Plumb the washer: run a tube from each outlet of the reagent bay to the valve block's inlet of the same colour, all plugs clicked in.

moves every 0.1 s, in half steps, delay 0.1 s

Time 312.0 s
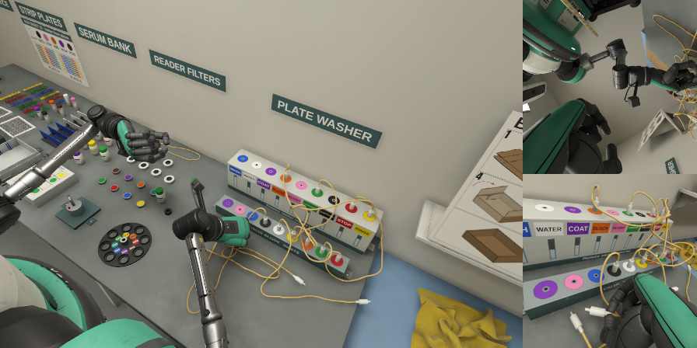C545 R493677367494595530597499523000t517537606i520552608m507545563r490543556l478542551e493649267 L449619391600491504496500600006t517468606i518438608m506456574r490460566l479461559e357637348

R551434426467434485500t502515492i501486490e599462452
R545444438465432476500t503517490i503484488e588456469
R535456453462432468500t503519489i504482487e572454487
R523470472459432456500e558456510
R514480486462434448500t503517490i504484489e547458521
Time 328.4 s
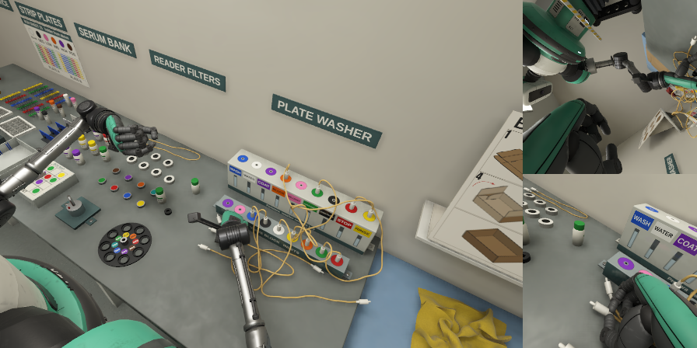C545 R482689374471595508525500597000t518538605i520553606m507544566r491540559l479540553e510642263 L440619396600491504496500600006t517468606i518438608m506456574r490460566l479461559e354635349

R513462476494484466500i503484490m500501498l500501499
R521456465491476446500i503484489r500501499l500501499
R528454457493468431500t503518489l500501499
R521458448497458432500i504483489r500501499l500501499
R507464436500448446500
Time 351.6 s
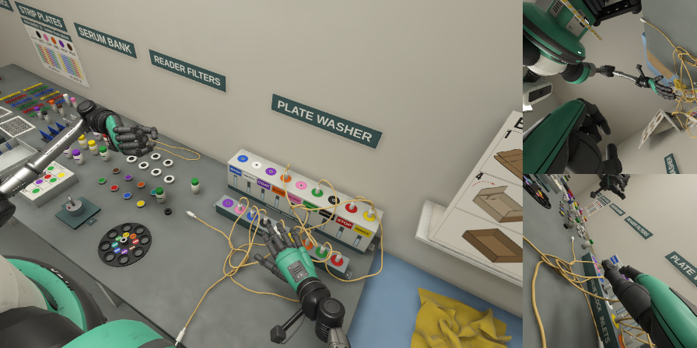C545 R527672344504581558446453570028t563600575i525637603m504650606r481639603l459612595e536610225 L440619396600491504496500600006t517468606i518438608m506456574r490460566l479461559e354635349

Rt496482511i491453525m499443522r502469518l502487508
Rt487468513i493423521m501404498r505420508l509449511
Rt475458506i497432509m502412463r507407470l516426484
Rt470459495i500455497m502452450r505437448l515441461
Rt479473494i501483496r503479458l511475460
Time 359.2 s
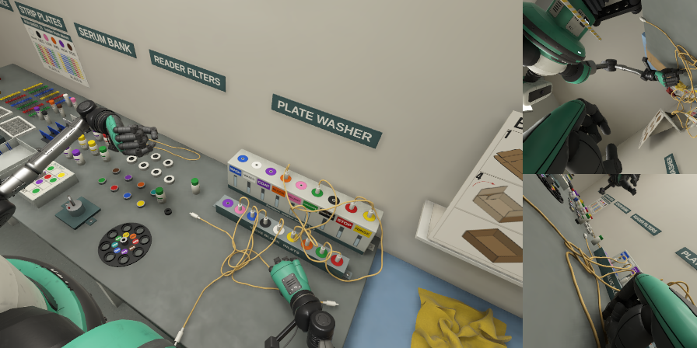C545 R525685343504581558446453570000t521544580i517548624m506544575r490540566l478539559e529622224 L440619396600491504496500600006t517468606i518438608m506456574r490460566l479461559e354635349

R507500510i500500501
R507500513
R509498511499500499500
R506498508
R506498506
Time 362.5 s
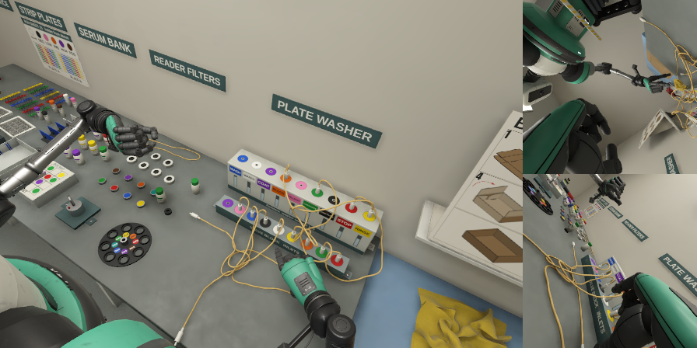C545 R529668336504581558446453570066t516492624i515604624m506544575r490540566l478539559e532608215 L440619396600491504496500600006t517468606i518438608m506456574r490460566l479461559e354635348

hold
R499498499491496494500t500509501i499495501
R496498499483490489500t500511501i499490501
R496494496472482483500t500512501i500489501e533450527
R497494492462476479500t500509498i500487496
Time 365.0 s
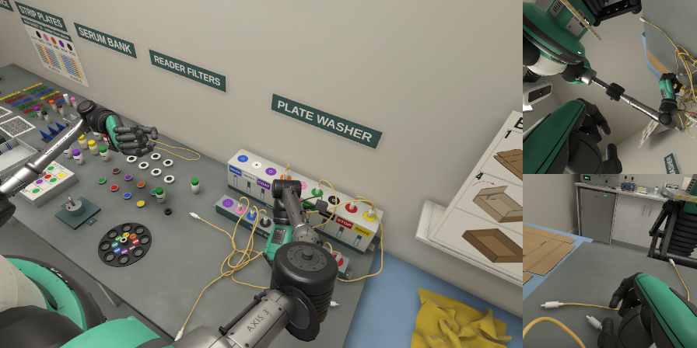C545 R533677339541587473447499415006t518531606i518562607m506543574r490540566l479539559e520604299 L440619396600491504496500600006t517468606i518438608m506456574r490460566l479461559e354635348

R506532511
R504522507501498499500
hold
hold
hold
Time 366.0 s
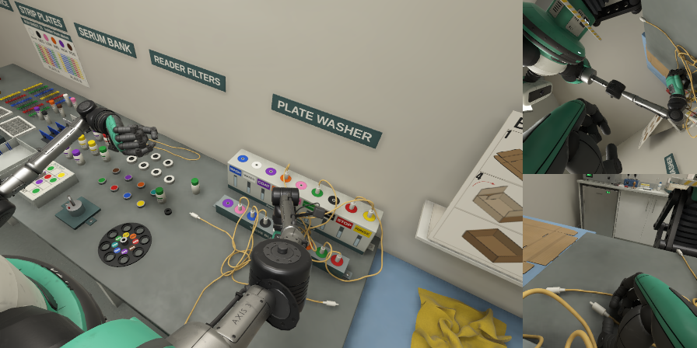C545 R535685339542587473445500416006t518532606i518562607m506543574r490540566l479539559e512609304 L440619396600491504496500600006t517468606i518438608m506456574r490460566l479461559e354635348

R501516496
R500514500
R500510500
Ri500500501
R500506500500500503500
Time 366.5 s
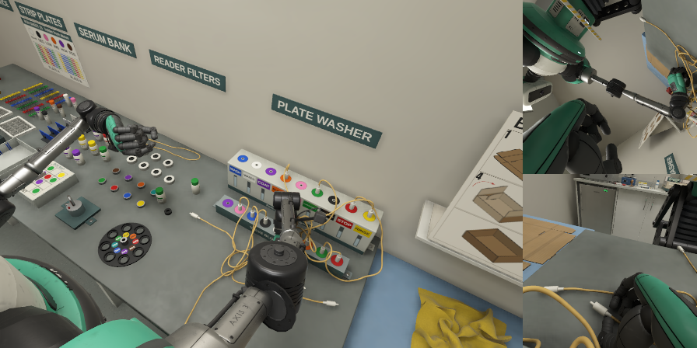C545 R535688338541587473444500417006t519532606i518562607m506543574r490540566l479539559e511610304 L440619396600491504496500600006t517468606i518438608m506456574r490460566l479461559e354635348

Rt498500501
Ri499500501
R499506499t498502501i499498501
R496506496t499504501i500496501
R494504494i501496500
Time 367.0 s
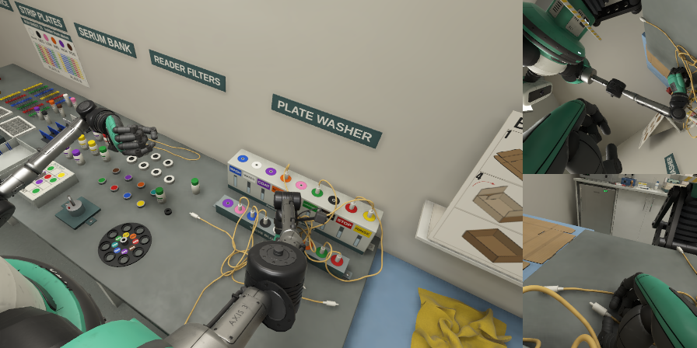C545 R535687338540587473444500417004t519533606i518561607m506543574r490540566l479539559e511610304 L440619396600491504496500600006t517468606i518438608m506456574r490460566l479461559e354635348

R496502496500500500500t499503500i501495500
Ri501495500
Rt499502500
Rt499499499i500499499
Rt499503498i500497498m500500498r500500498l500500498
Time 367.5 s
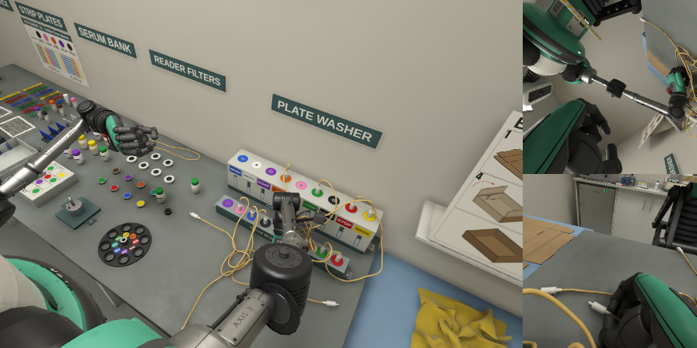C545 R534688338540587473444500417000t519537606i519555608m506543574r490540566l479539559e513610303 L440619396600491504496500600006t517468606i518438608m506456574r490460566l479461559e354635348

Rt500505497i501495497m500500497r500500497
Rt500504498m500500497r500500497l501500497
Rt500502500i500498500m500500497r500500497
R500498497m500500497r500500497l500500498
R497494492501500501500t500505498i500495498m500500497l500500498
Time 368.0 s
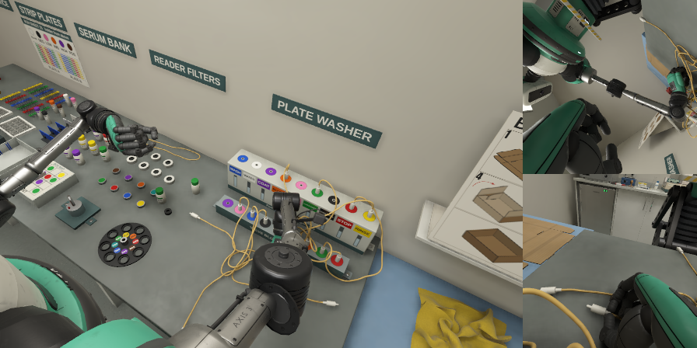C545 R534688338540587473444500417000t518537605i519554607m506544570r490540561l479539556e513610302 L440619396600491504496500600006t517468606i518438608m506456574r490460566l479461559e354635348

R491490486503500506500t500508496i501493496m500500497r500501497l500500498
R482478476507500510500i502492496m500500497l501501498
R466466466509500514500t501509496i502492495m500500497r500501498l500501498
R445452462511500517500t501511495i502490494m500500497r499501498e569468439
R425446462511502517500t501513493i500488492m500501498l500501498e556462446
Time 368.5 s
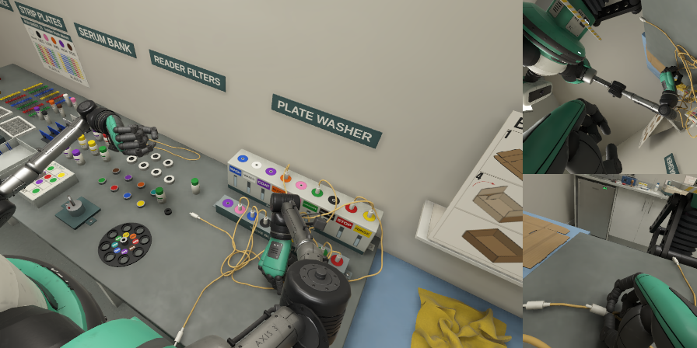C545 R528683333534592478445500417000t518538605i522552607m506544565r491541558l479540553e524607294 L440619396600491504496500600006t517468606i518438608m506456574r490460566l479461559e354635349

R407440464510502518500t502515491i501487491m500501498r500501498e542468455
R395438469509502520500t503516490i503485490r500501499l500501499e530480462
R392438472511502520500t503518489i504483489r500501499l500501499e523488469
R392438472511502520500r500502499e517490474
R392438469510502518500i504483488
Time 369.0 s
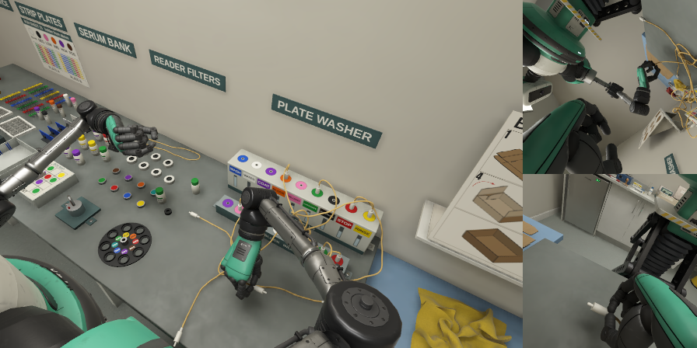C545 R500666324517598490444501417000t517539606i519552608m506545563r490543556l478542551e536600281 L440619396600491504496500600006t517468606i518438608m506456574r490460566l479461559e354635349

R392438469510502518500t503519488
R394438471511502520500
R398438475511504520500
R422440488513512521500
R455444506517522525500
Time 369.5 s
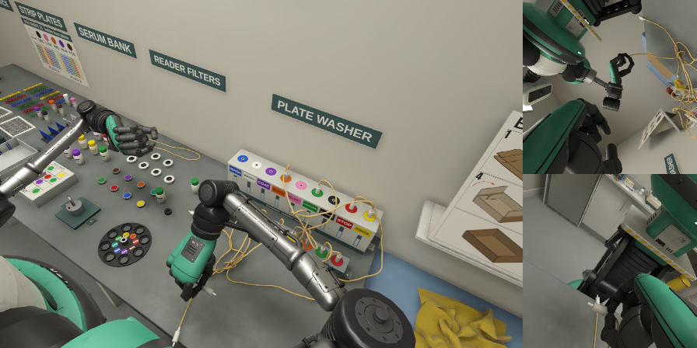C545 R473650319501600501441501419000t517539606i519552608m506545563r490543556l478542551e537599278 L440619396600491504496500600006t517468606i518438608m506456574r490460566l479461559e354635348

R504446533523540528500
R544448555528554528500
R568450568534562528500
R578452572538566524500
R579454573540566520500
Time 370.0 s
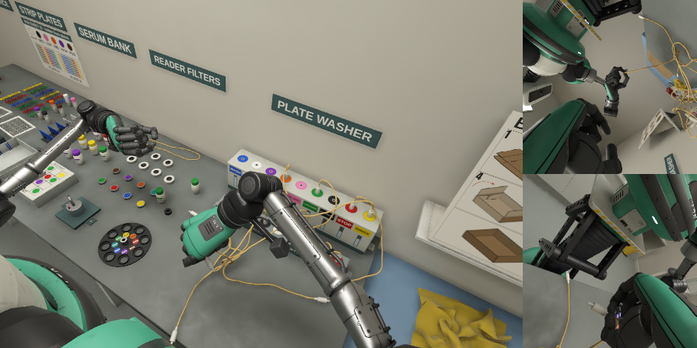C545 R481638331485595528413501450000t517539606i519552608m506545563r490543556l478542551e543596262 L440619396600491504496500600006t517468606i518438608m506456574r490460566l479461559e354635348

R577454573541564515500
R578458572542562508500
R581464569541560504500e500482443 L501500499
R587478566538550501500e498486459 L513500493
R594494565535540498500e498494476 L527500484
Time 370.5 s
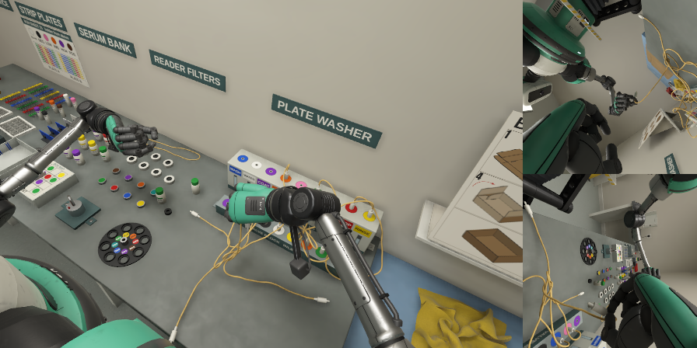C545 R503626351503577564400501505000t517539606i519552608m506545563r490543556l478542551e545592243 L440619396600491504496500600006t517468606i518438608m506456574r490460566l479461559e354635348

R599510562533530496500e497508489 L549498470
R603522560531524494500e497520500 L572500456
R608528559530522493500 L596496443
R608530559528522491500 L607498435
R608528559527520490500 L613496432e549518490
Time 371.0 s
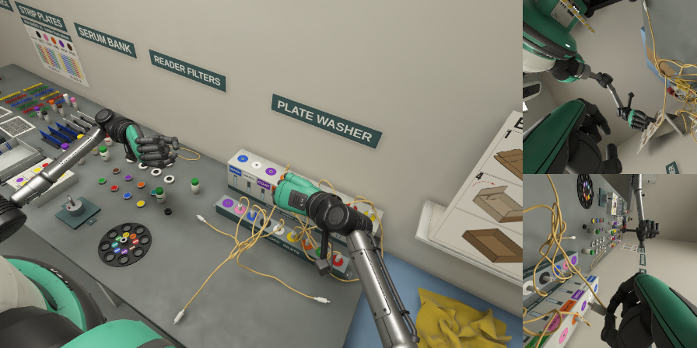C545 R531629367524556579404500529000t517539606i519552608m506545563r490543556l478542551e544595241 L458619386600491504496500600006t517468606i518438608m506456574r490460566l479461559e360638346

R606528560527520487500 L614498430e552514493
R601528560527520487500 L613498432e559512494
R589530560524518490500 L610500432e564510493
R569528555520512491500 L600498439
R548526548516508493500 L583498447
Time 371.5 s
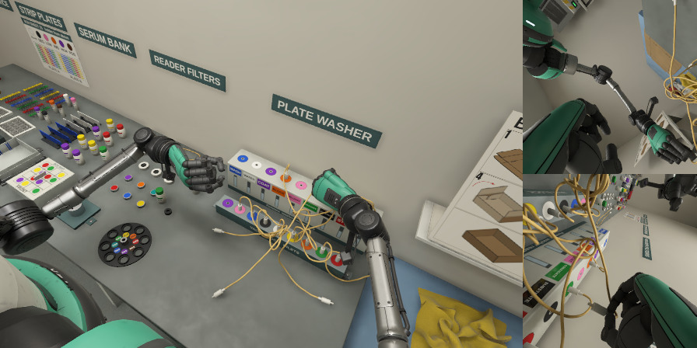C545 R560635384543533584411500545000t517539606i519552608m506545563r490543556l478542551e540610253 L490619367600491504496500600006t517468606i518438608m506456574r490460566l479461559e378643344

R526520537508504494500 L559498463
R510514524506500497500 L535500476
R501504513503500497500t503517489i504484489 L517500489
Rt503513493i503488492m500501499
Rt502509495i502491495r499500499
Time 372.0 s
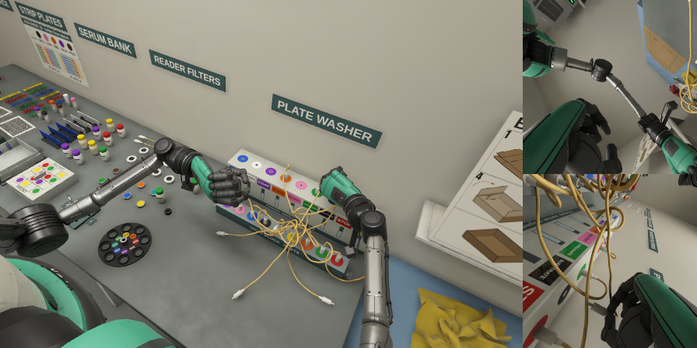C545 R564638389545528585411500546000t517539606i519552608m506545563r490543556l478542551e536615260 L500619361600491504496500600006t517468606i518438608m506456574r490460566l479461559e384643343

hold
hold
hold
hold
hold
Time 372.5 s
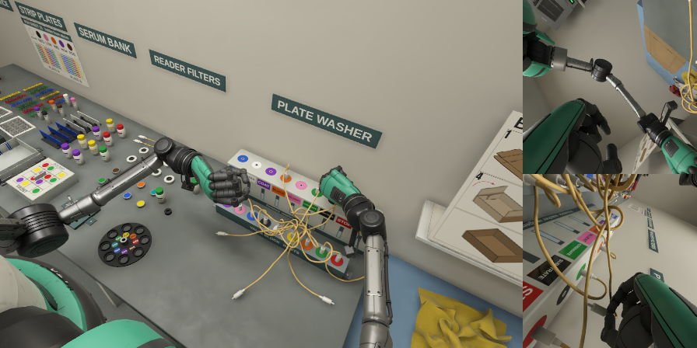C545 R564638389545528585411500546000t517538606i519552608m506546562r490543555l478542551e536615260 L500619361600491504496500600006t517468606i518438608m506456574r490460566l479461559e384643343

hold
R500500500
hold
hold
hold
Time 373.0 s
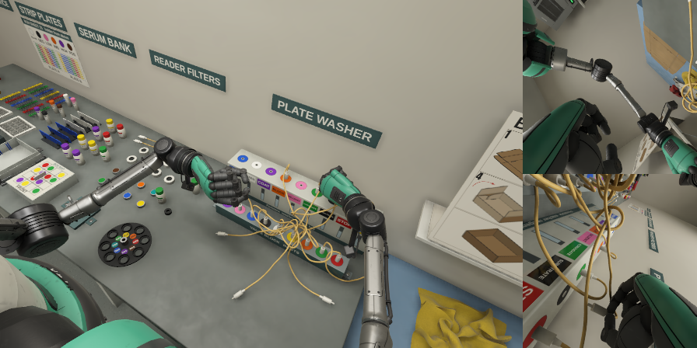C545 R564639389545528585411500546000t517538606i519552608m506546562r490543555l478542551e536615260 L500619361600491504496500600006t517468606i518438608m506456574r490460566l479461559e384643343

hold
hold
hold
hold
hold
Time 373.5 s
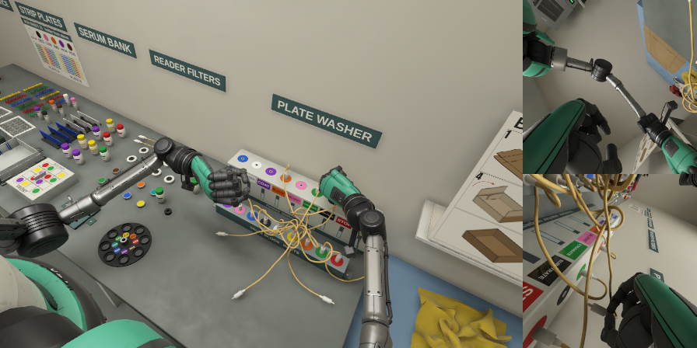C545 R564639389545528585411500546000t517538606i519552608m506546562r490543555l478542551e536615260 L500619361600491504496500600006t517468606i518438608m506456574r490460566l479461559e384643343

hold
hold
hold
hold
R503514500504500504500
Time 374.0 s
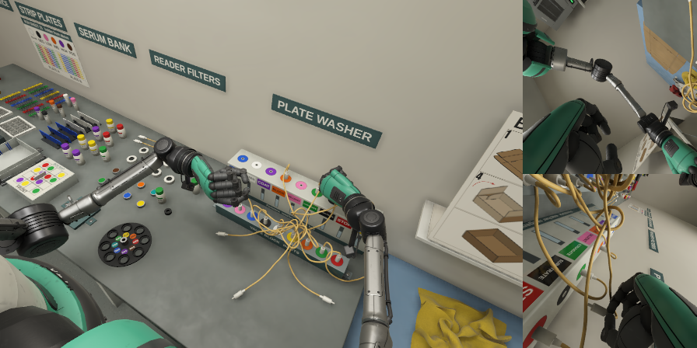C545 R564639389545528585411500546000t517538606i519552608m506546562r490543555l478542551e536615260 L500619361600491504496500600006t517468606i518438608m506456574r490460566l479461559e384643343

R506528500507500507500
R506534500507500507500t502511494i502490493m500499501r500500501
R503528500t502510495i502491494
R500518500
hold
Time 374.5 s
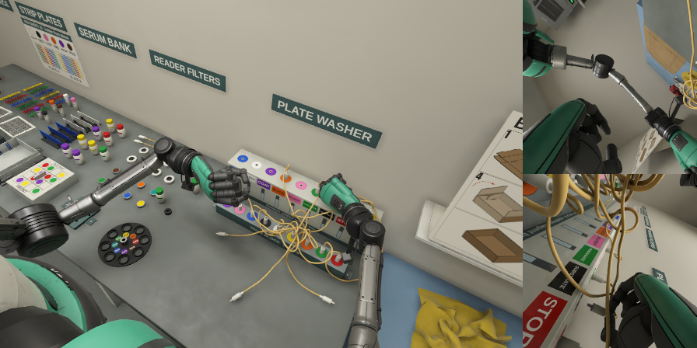C545 R565645389543526586411495546000t517538606i519552608m506545563r490543556l478542551e533620262 L500619361600491504496500600006t517468606i518438608m506456574r490460566l479461559e384643343

hold
R500500500503500503500e492510503
R501500499503498506500e489514506
R501506499e489514506
R503510500e492512506
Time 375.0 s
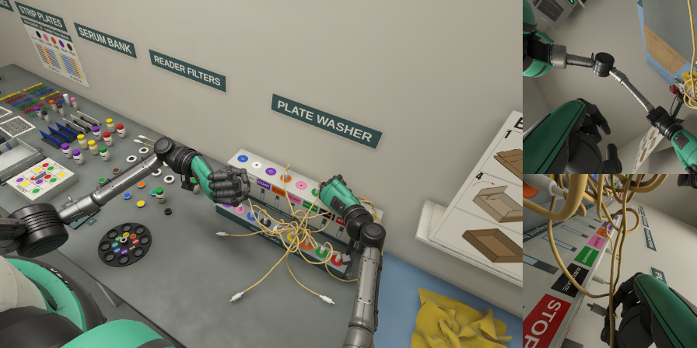C545 R565646389542526587411492545000t517538606i519552608m506545563r490543556l478542551e531622263 L500619361600491504496500600006t517468606i518438608m506456574r490460566l479461559e384643343

R500512500
R500510500
R500508500
R500506500
R501506499t502509496i502492495
